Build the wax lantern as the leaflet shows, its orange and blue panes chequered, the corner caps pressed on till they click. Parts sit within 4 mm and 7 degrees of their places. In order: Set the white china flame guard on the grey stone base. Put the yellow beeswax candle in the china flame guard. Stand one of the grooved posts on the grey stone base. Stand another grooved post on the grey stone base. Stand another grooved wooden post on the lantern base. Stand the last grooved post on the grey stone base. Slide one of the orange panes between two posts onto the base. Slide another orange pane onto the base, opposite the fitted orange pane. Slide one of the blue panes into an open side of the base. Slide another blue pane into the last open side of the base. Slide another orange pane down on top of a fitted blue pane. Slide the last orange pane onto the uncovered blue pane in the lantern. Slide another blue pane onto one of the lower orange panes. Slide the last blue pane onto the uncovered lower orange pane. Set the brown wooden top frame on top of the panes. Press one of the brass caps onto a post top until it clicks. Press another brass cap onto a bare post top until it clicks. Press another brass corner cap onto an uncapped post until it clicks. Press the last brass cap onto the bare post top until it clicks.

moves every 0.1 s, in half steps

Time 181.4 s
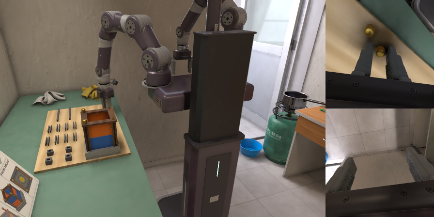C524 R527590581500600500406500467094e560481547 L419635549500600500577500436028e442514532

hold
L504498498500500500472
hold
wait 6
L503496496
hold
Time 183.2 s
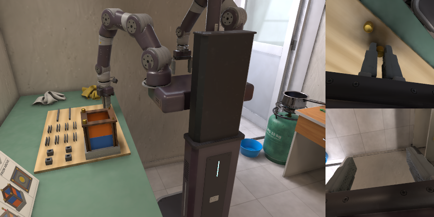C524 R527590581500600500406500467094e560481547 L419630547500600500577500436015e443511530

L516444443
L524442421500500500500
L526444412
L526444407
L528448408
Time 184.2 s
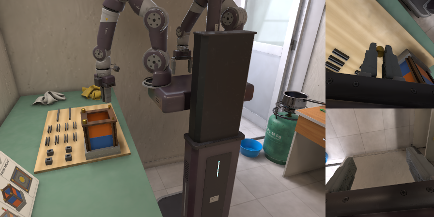C524 R528590581500600500406500467094e560481547 L433601499499600501577501436015e463483497

L527448404
L527448404
L526450407
L525464410
L526480416
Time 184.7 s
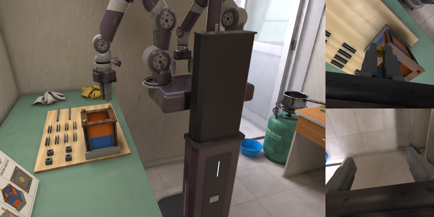C524 R528590581500600500406500467094e560481547 L439590477499600501577501436015e478476488

L516502443499500498500
Re500502500 L507518474e473502482
L503514492
L501504497
hold
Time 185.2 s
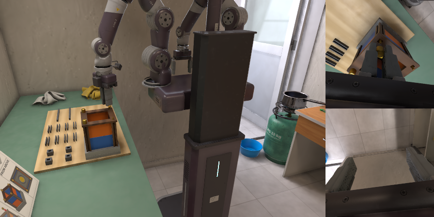C524 R527590581500600500406500467094e560481547 L441592469500600501577500436015e476476485

hold
L507504505
L509512509
L506518508
L504520504
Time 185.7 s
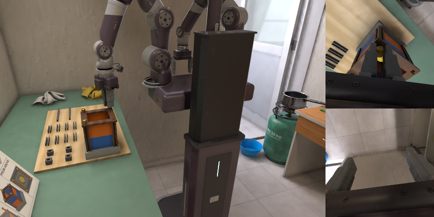C524 R528590581500600500406500467094e560481547 L443595470500600500577500436015e474477484

L503520501
L502518499
L503518501
L503522501
L503522501
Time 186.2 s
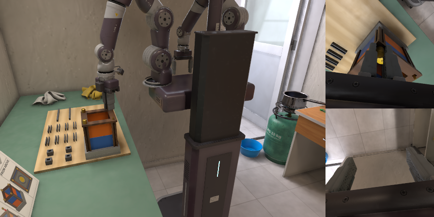C524 R528590581500600500406499467094e560481547 L443598471499600500577501436016e471479483

hold
L502508499
L503500501
L503492501
L503486501
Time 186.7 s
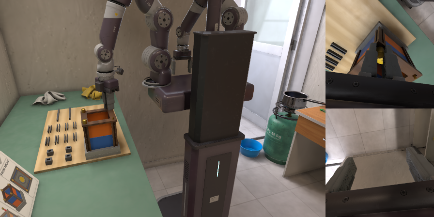C524 R527590581500600500406500467094e560481547 L443597471500600500577500436015e472478484

L503488501
hold
L503496501
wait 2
L503500501
L503506501
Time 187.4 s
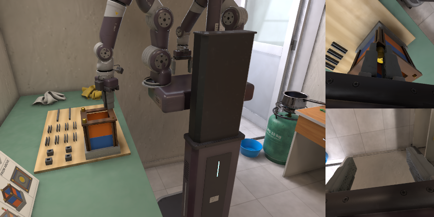C524 R528590581500600500406500467094e560481547 L443596470500600500577500436015e473478484

L503508501
L503506501500500500513
L503504501
hold
hold
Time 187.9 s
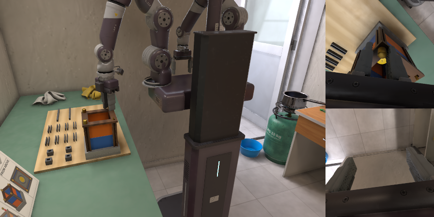C524 R528590581500600500406500467094e560481547 L443598471499600500577500436028e471479483

L502500499
L502490499
L502476504
L496464524
L491464549
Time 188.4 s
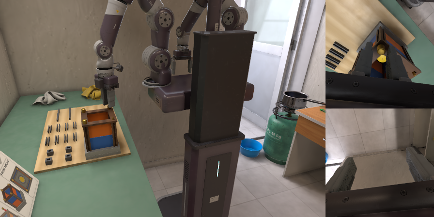C524 R528590580500600500406500467094e560481547 L442593473500600500577500436028e475477486

L484490572
L480518590500500500500
L476534596
L478538596
L480540595
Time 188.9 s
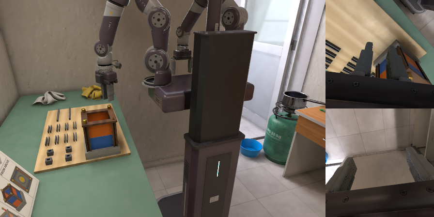C524 R528590581500600500406500467094e560481547 L436597496500600499577499436028e468479494

L480540595
L480538595
L480538595
L480540595
L481540596
